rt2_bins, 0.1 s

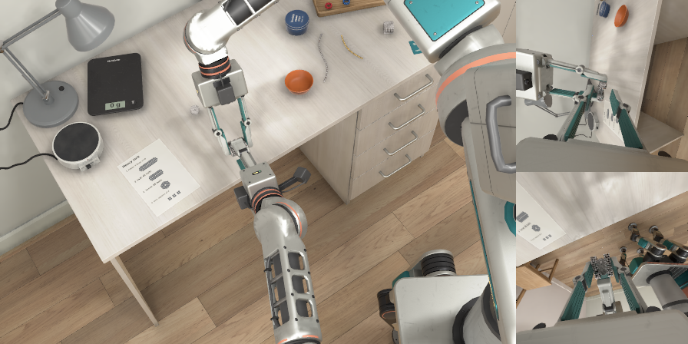R 580 -391 155, -14 40 -91, -94 -34 0, 40. L 568 -353 160, 31 -85 -43, -15 40 -90, 38. Camera 469 386 1372, 5 -50 -87, -100 2 -6

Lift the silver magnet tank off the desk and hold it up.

0 128 128 128 128 128 128 255 129 124 126 128 128 128 187
